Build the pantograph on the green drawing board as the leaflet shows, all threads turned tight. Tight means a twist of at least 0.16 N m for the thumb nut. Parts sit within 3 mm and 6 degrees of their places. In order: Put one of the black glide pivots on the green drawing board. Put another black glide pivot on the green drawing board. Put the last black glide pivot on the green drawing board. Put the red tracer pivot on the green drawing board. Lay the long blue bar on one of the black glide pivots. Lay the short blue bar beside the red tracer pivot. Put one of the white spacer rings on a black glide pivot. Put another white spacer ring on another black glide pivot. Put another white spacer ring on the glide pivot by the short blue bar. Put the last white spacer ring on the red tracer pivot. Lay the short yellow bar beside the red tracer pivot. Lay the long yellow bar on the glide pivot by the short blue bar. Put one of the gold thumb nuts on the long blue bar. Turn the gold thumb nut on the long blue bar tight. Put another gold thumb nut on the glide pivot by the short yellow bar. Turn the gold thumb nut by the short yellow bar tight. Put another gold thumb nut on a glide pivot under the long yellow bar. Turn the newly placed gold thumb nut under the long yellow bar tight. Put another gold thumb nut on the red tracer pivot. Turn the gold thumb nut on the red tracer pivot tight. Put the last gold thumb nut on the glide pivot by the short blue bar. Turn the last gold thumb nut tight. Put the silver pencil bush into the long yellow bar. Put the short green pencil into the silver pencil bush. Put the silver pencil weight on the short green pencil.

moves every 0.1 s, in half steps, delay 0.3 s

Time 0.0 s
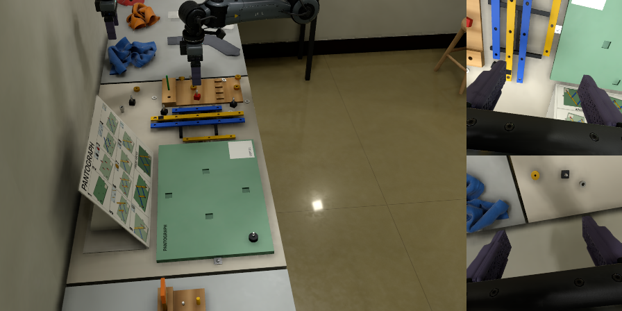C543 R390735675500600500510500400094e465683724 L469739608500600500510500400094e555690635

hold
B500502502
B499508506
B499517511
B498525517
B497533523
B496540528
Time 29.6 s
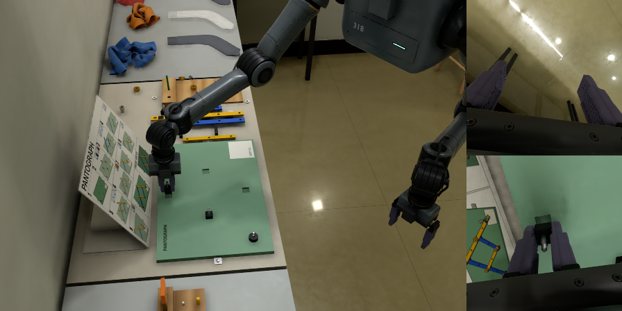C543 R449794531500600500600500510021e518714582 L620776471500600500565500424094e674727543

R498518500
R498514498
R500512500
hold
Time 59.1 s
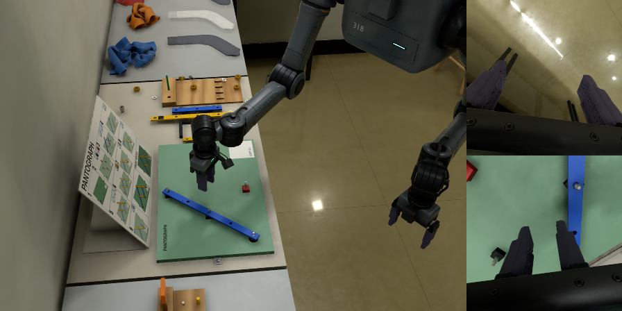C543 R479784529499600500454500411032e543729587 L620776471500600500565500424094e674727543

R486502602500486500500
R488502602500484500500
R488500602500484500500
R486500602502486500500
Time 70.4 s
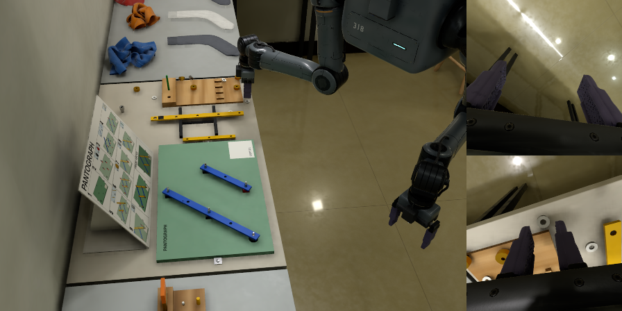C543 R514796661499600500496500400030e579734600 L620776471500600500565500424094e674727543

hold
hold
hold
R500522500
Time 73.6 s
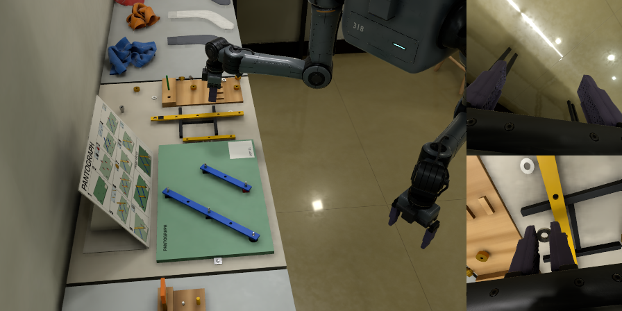C543 R478786638488599504499504400018e570735611 L620776471500600500565500424094e674727543

R469498397496498502500
R473500396496496500500
R477500396494498499500
R479498394494498499500
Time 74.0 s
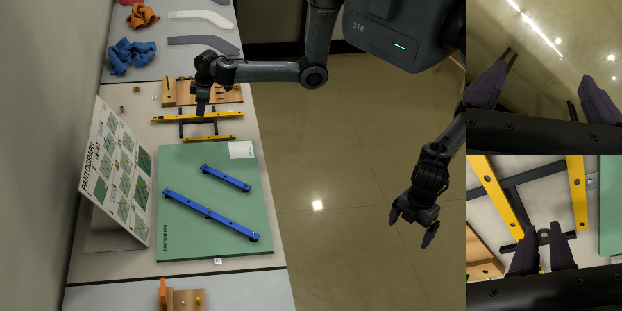C543 R469786616485599501500501400018e565735610 L620776471500600500565500424094e674727543

R479500394496498497500
R481500395498498496500
R481498395498498496500e451488460
R481500395497498494500
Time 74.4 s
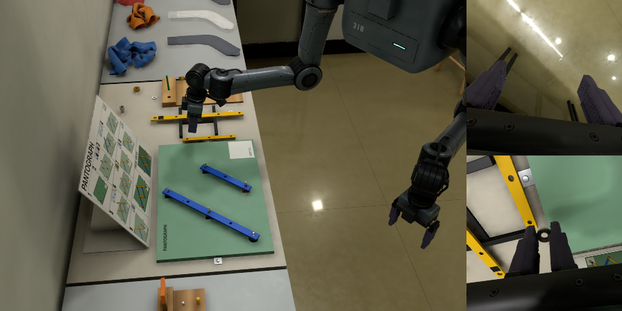C543 R464786592485599498502498400018e558735607 L620776471500600500565500424094e674727543

R481500394499498492500
R480500398501498492500
R476498398501498494500
R474498398501498494500
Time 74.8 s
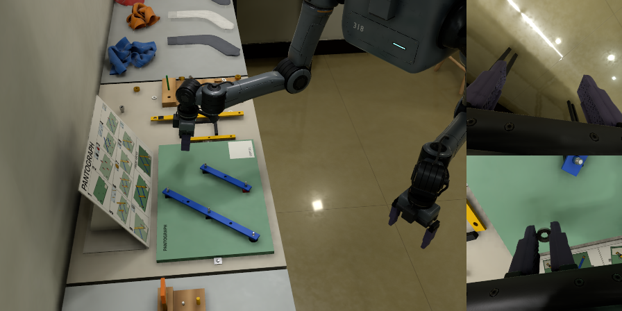C543 R459786569489599496503496400018e547732598 L620776471500600500565500424094e674727543

R472500403503498492500
R472500417503498492500
R474498439503498494500
R485500463
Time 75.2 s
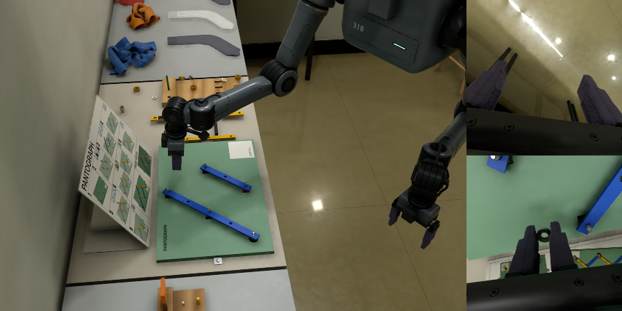C543 R454786546495600498504498400018e535725584 L620776471500600500565500424094e674727543

R494500485
hold
hold
R500500500
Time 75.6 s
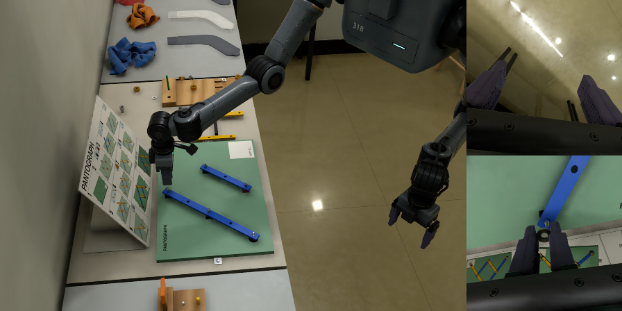C543 R449786531500600500505500400018e524713572 L620776471500600500565500424094e674727543

hold
hold
R500516500
R500530500500500498500
R502530500
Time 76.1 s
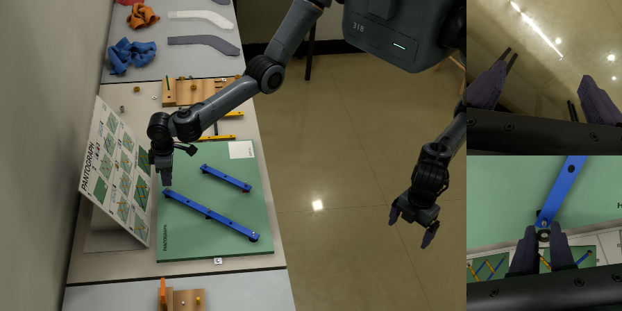C543 R449786531500600500505500400018e524713571 L620776471500600500565500424094e674727543

R500522500
R500516500
R500514500
R500514500
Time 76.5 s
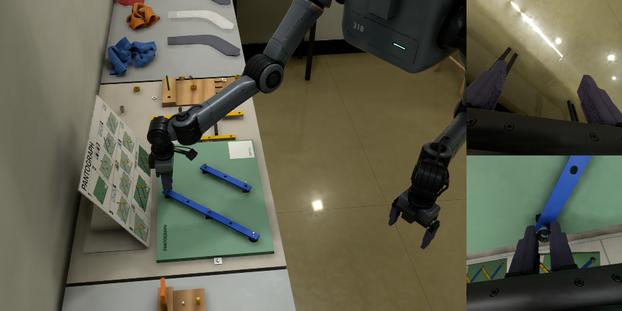C543 R449791531501600500506500400018e523712570 L620776471500600500565500424094e674727543

R500514500
R500514500
R500514502
hold
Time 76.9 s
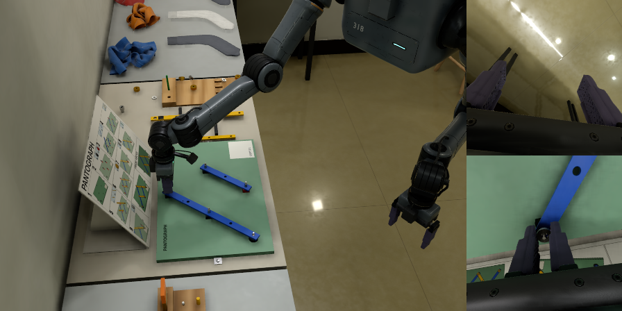C543 R449794531501600500505500400018e522711570 L620776471500600500565500424094e674727543

R500502500
R500502500
hold
R500502500500500500512
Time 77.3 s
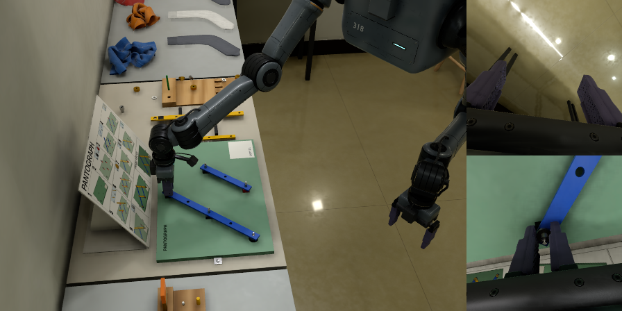C543 R449797531500600500505500400018e522710569 L620776471500600500565500424094e674727543

hold
hold
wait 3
R500498502
R500476502
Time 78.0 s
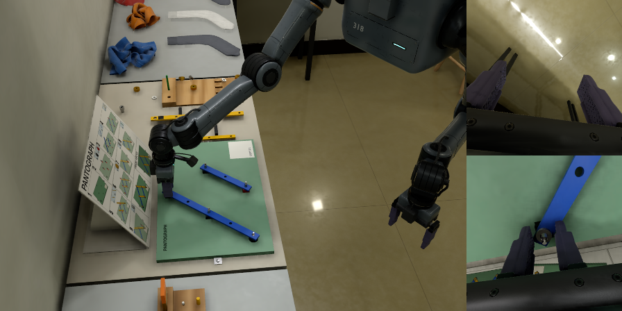C543 R449797531500600500505500400030e521710569 L620776471500600500565500424094e674727543

R501454506
R506446532500500502500
R516450563500500504500
R526470585501498506500
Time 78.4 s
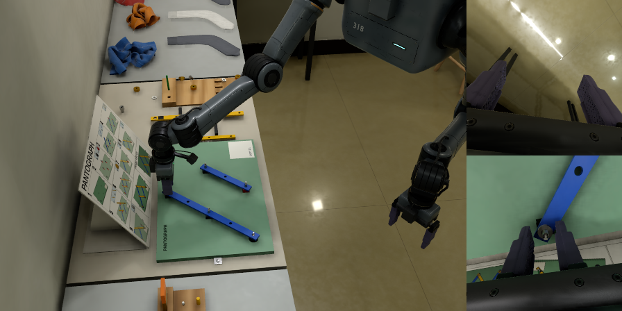C543 R449793531500600500505500400030e522711570 L620776471500600500565500424094e674727543

R530490595501498506500
R528500597499500506500
R526500600499500508500
R528502601501500508500
